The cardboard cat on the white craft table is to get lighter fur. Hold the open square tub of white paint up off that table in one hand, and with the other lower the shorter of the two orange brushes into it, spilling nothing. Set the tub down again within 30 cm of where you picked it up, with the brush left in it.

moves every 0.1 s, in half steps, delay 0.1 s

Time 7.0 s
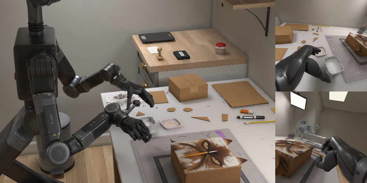C525 R502730620561563451515431430012t517528606i518566608m506544574r490540566l479539560e409736611 L492736709520572433404500471096t515512623i521394624m504394625r487393622l472396602e406740781

R533490479523502512500 L504508486e512494505
R544486473530500514500 L507512483e513494502
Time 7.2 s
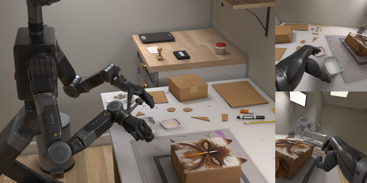C525 R504730618558567455517436425012t517528606i518566608m506544574r490540566l479539560e411736612 L493737708520572433404500471096t515512623i521394624m504394625r487393622l472396602e407740780

R550484472534500514500 L509514481e515494500
R553484469535502516500 L507516481502500499500e516492505
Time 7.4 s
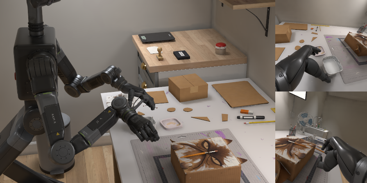C525 R508729616556573461519443420012t517528606i518566608m506544574r490540566l479539560e415735613 L493738706520572433404500471096t515512623i521394624m504394625r487393622l472396602e408740781

R555484468535502516500 L506518479e519490507
R554484466536500516500 L507518481e513494500
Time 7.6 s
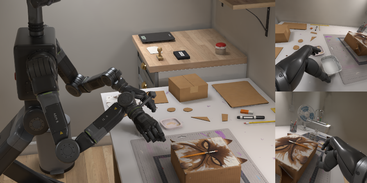C525 R515728612550582473522458412012t517528606i518566608m506544574r490540566l479539560e421734614 L494741703520572434404500471096t515512623i521394624m504394625r487393622l472396602e410739781

R552484467536500516500 L505516484
R553486469535500516500 L503514484
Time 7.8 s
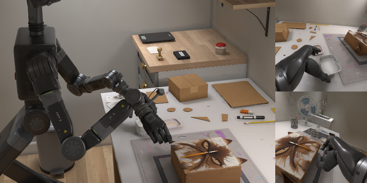C525 R520727609545588485524471407012t517528606i518566608m506544574r490540566l479539560e427732615 L495743701520572434404500471096t515512623i521394624m504394625r487393622l472396602e412738781

R555490470535502516500 L501516485
R557508476530502514500e559466508 L504516486
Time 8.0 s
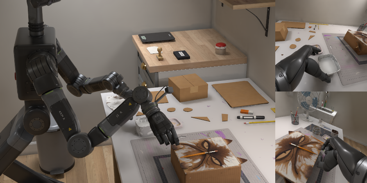C525 R526726606539592496525485404012t517528606i518566608m506544574r490540566l479539560e434729616 L496744700520572434404500471096t515512623i521394624m504394625r487393622l472396602e412738780

R556526484522500510500 L504516486
R547542496512500505500 L504516486
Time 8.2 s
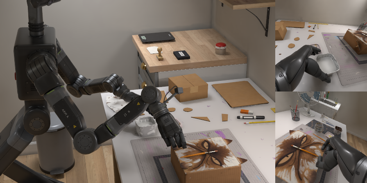C525 R532728604535594506525497403012t517528606i518566608m506544574r490540566l479539560e441726617 L496746698520572434404500471096t515512623i521394624m504394625r487393622l472396602e412739778

R535546506t500502500i500498500 L502514487
R521540508t500503499i500498499m500500499r500500499l500500499 L502512487
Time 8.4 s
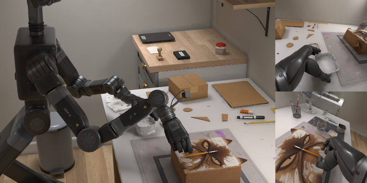C525 R537733604533594510525501403012t517528606i518566608m506544574r490540566l479539560e444724619 L497748696520572434404500471096t515512623i521394624m504394625r487393622l472396602e412739777

R513530507t500502500i500498500m500500499r501500500l501500500 L501510489
R506522505t500501499i500498499r500500499 L500506494
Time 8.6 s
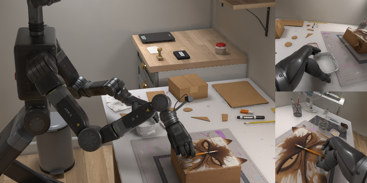C525 R539736604533594509525501403010t517529606i518565607m506543574r490540566l479539560e445725620 L497749695520572434404500471096t515512623i521394624m504394625r487393622l472396602e412739775

R503516503t500500501i500499500m500500501r500500501 L499504496
R501508502t500501500i500498500m500500501r499500500 L499500498
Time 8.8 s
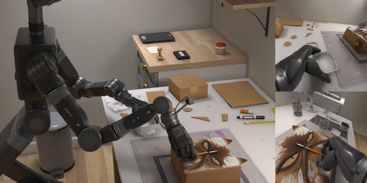C525 R540739604533594509525500403008t517530606i518564607m506543573r490540566l479539560e444725621 L497751694520572434404500471096t515512623i521394624m504394625r487393622l472396602e412740775

Rt500500501i500500501
Rt500499500
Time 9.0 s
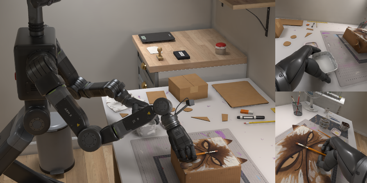C525 R540740605533594509525500403008t517530606i518564607m506543574r490540566l479539560e444725621 L497751694520572434404500471096t515512623i521394624m504394625r487393622l472396602e411740774

Rt500502500i500498500 Li500502501m500503500r500503500l500502501
Rt500504500i500495500 Li500508501m500508500r500508500l500506503
Li500511501m500512500r500512500l500508504
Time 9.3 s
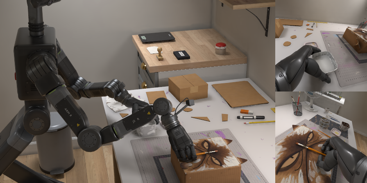C525 R540740605534594509525500403007t517531606i518563608m506543574r490540566l479539560e444725621 L497751694520572434404500471096t515513623i521396625m504396625r488395622l472397603e412740774

Rt500503500i501495500 Li500512500m500512500r500512500
Rt500502500i501495500 Li500511500m500512500r500512500l500505502
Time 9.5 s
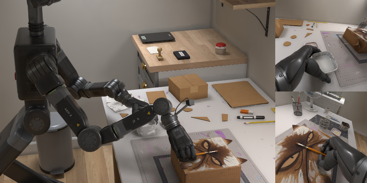C525 R540740605534594509525500403002t517534606i518559608m506543574r490540566l479539560e444725621 L497751694520572434404500471093t515513623i521405626m504404625r488404622l472403606e412740774

Rt500502500i501495500 Lt500498500i500499500m500503500r500505500l501506502
Rt500502500i500495500 Lt500493502i500499500m500497500
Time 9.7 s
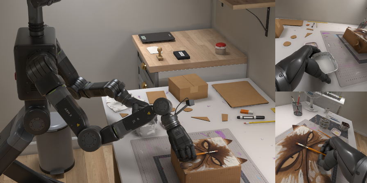C525 R540740605534594509525500403000t518535606i519556608m506543574r490540566l479539560e444725621 L497751694520572434404500471089t515514622i521409625m504410625r488411622l472406607e412740774

Rt500503500i500495500 Lt500488504i500501501m500497500
Rt500503500 Li500504501m500501500
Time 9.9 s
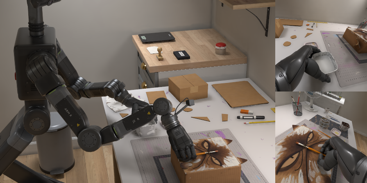C525 R540740605534594509525500403000t518536606i519553608m506543574r490540566l479539560e444725621 L497751694520572434404500471088t515510624i521407625m504407625r488411622l473409608e412740774

Rt500499499i500499499 Lt500489503i500509501m500505500r500502500l500502501
Rt500501498i501497497m500500499r500500499l500500499 Lt500490502i500511500r500502500l500503501
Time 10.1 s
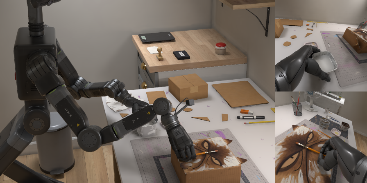C525 R540740604534594509525500403000t518537607i519553609m506543574r490540566l479539560e444725621 L497751694520572434404500471087t515508624i521405626m504406625r487410622l473409608e412740774

Rt500503498i501496497m500500497r500500497l500500497 Lr500502500
Rt501504498i501496498 Li499509500r500502500
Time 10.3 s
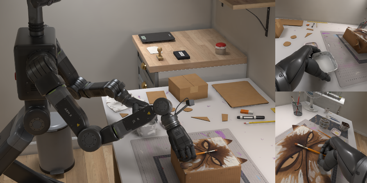C525 R540740604534594509525500403000t517536606i519552608m506543574r490540565l479539559e444725621 L498751694520572434404500471086t515508624i521407625m504408625r487411622l473412609e412740774

Rt500503499i500497499m500500497r500500497l501500497
Rt500502499i500498499m500500497r500500497
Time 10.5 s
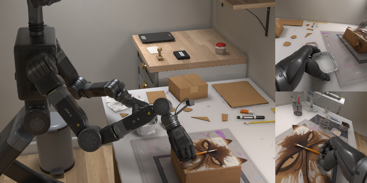C525 R540740604534594509525500403000t518536606i519552608m506543571r490540563l479539557e444725621 L498751694520572434404500471084t515507624i521408625m504408625r487411622l473412609e412740774

Rm500500497r500501498l500501498
hold
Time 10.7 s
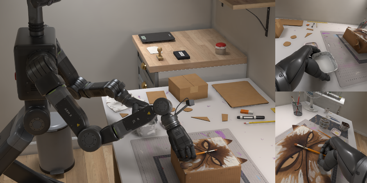C525 R540740604534594509525500403000t517536606i519552608m506543570r490540562l479539556e444725621 L497751694520572434404500471084t515507624i521408625m504408625r487411622l473412609e412740774

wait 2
L496498501
R496496501
hold
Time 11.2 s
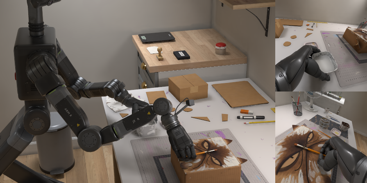C525 R540740604534594509525500403000t517536606i519552608m506543568r490540561l478540555e444725621 L497751694520572434404500471084t515507624i521408625m504408625r487411622l473412609e412740774

hold
hold
R498488501 L498494501
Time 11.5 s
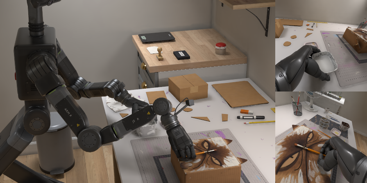C525 R540740605534594509525500403000t517536606i519552608m506543568r490540561l478540555e444726621 L497751694520572434404500471084t515507624i521408625m504408625r487411622l473412609e411740774

R499480503 L498492501
R499470503 L498486501
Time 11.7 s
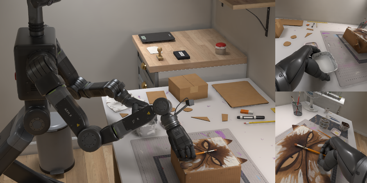C525 R540740604533594509525500403000t517536606i519552608m506543568r490540561l478540555e444725621 L497751694520572434404500471084t515507624i521408625m504408625r487411622l473412609e411740774

R496462508 L498480501
R493446519 L498474501
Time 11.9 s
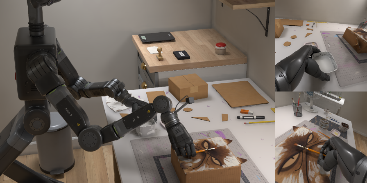C525 R540737605534594509525500403000t517536606i519552608m506543568r490540561l478540555e445725621 L497750694520572434404500471084t515507624i521408625m504408625r487411622l473412609e412740774

R492434534496496499500 L499470503
R490436549489484499500e510490499 L499468504497500499500
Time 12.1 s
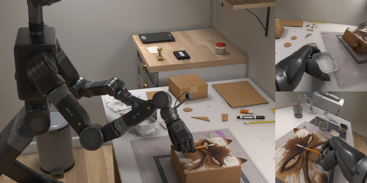C525 R540732606534594509525500403000t517536606i519552608m506543568r490540561l478540555e447724622 L497748694520572434404500471084t514507624i521408625m504408625r487411622l473412609e412739774

R489446558482474497500e499496492 L501468504
R488460556479468494500t501502499r500501499 L505468503
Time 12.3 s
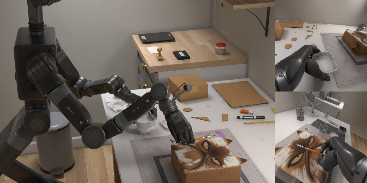C525 R539725611534594507530496405000t517536606i519552608m506543568r490540561l478540555e448722622 L497745694520572434404500471084t514507624i521408625m504408625r487411622l473412609e413739774

R490472554479468494500t501503499i501497499m500500499 L511466503e526486502
R488476550477468495500i501497498r500501499l501500499 L518470505
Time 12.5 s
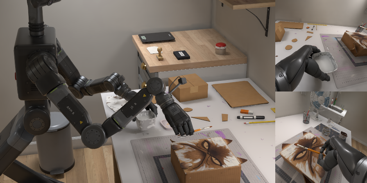C525 R538721617535594503540488409000t517536606i519552608m506543568r490541560l478540555e447723621 L498742694520572433404500471084t514507624i521408625m504408625r487411622l473412609e415738774

R488478550477468495500i500498499 L525472507
R490480547477466495500 L528476508t500493502i501508501r500502500
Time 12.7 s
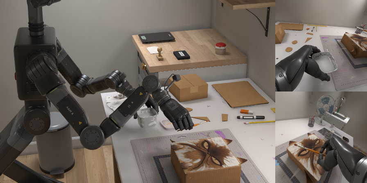C525 R537719622537593500550480416000t518536606i520552608m507543568r490541560l478540554e446723620 L500739694520572433404500471084t514507624i521408625m504408625r487411622l473412609e418736774

R490482547479466494500 L530476507
R490482547479466494500l500500501 L530476507
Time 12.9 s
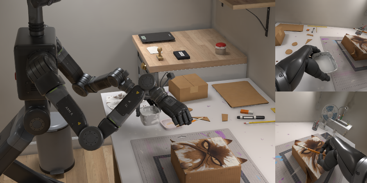C525 R536717627538592497559473424000t518536606i519552608m507543567r490542560l479540554e444724618 L503736695520572433404500471085t514508624i521408625m504408625r487412622l473412609e420735774

R490482547477468495500 L532476509
R488482548477468493500 L532478509i500507501m500503500
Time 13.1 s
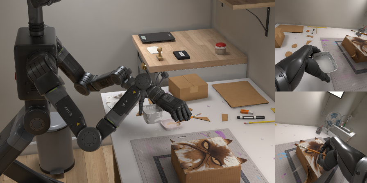C525 R536715631541591494567466435000t518536606i519552608m507543567r490542560l479540554e443724617 L507734695520572433404500471087t514510624i521408625m504408625r487412622l473412609e423733773

R488482548479468492500e490492476 L530478507
R487482546479466494500 L527478506
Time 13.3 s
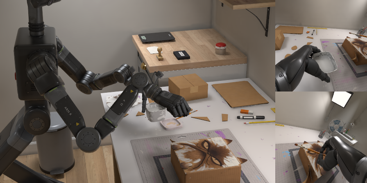C525 R535714636544589491573459446000t518536606i519552608m507543567r490542560l478540555e441724615 L510732696520572433404500471087t514510624i521408626m504408626r487412622l473412609e426732773

R490480547477466495500 L525480507
R488482548477466495500 L523482505
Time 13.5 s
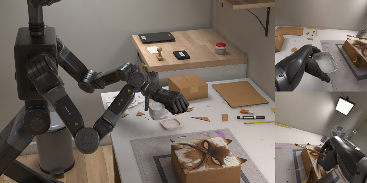C525 R534712641547588490578453458000t518536606i519552608m507543567r490542560l478540555e441723612 L513731697520572433404500471087t514510624i521408626m504408626r487412622l473412609e428730772

R490482547479468494500 L516486505
R489482545479468494500 L514488504t502490503i499507500
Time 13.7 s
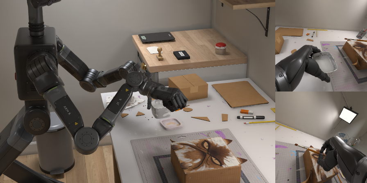C525 R533710646550586488581449473000t518536606i519552608m507543567r490542560l478540555e440722610 L516729697520572433404500471087t514510624i521408626m504408626r487412622l473412609e430728772

R489482545479468494500 L510488505
R487480546477466493500 L508490504
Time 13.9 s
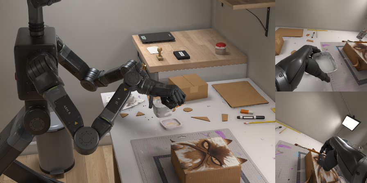C525 R532709650553584488583446486000t518536606i519552608m507543567r490542560l478540555e440721609 L518728697520572433404500471087t514510624i521407626m504408626r487412622l473412609e431728772

R488482548477466495500 L506492505
R489482545477468495500
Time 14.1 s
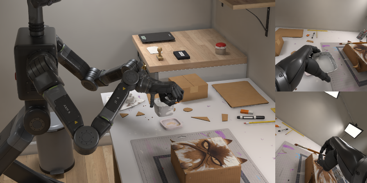C525 R532707655556582487582443501000t518536606i519552608m507543567r490542560l478540555e440719607 L519727697520572433404500471087t515510624i521407625m504408626r487412622l473412609e432727772

R489482545479468494500t500502499
R487482546479466494500
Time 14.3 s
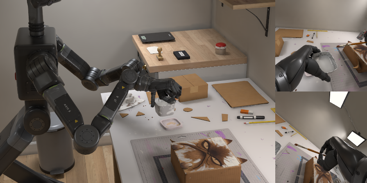C525 R531706659559580487581443512000t518536606i519552608m507543567r490542560l478540555e441717606 L519727698520572433404500471087t515509624i521407625m504408626r487412622l473412609e432727772

R487482546477466495500
R489482545477468495500e514470483
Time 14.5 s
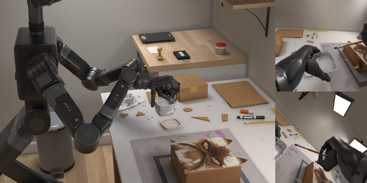C525 R530703665563577488576442529000t518536606i519552608m507543567r490542560l478540555e442715604 L519727698520572433404500471087t515509624i521407625m504408626r487412622l473412609e432727772

R490482543479470494500t501503499i501497498 Lt499491502i500508501
R491484537484472495500
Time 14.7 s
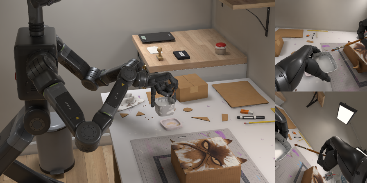C525 R529702669565575489571444543000t518536606i519552608m507543567r490542560l478540555e444712603 L519727698520572433404500471087t515509624i521407625m504408626r487412622l473412609e432727772

R491488530486476496500t500502499i500498498
R492490521489484497500t500502499
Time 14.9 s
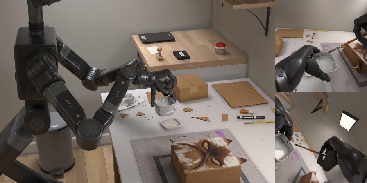C525 R528700673568573491565446554000t518536606i519552608m507543567r490542560l478540555e445709602 L519727698520572433404500471086t514509624i521408626m504408626r487412622l473412609e432727772

R495492516493490498500
R497494509497494499500
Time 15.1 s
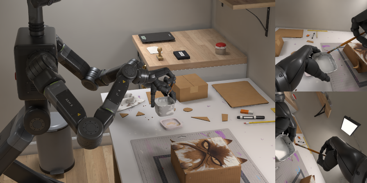C525 R528699676569572492561448560000t518536606i519552608m507543567r490542560l478540555e446708601 L519727698520572433404500471085t514509624i521408626m504408626r487412622l473412609e432727772

hold
hold
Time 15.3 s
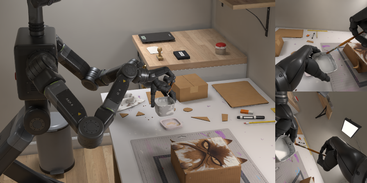C525 R528699677570571493559449562000t518536606i519552608m507543567r490542560l478540555e446707601 L519727698520572433404500471085t514508624i521408626m504408626r487412622l473412609e432727772

hold
R497510505500498500500
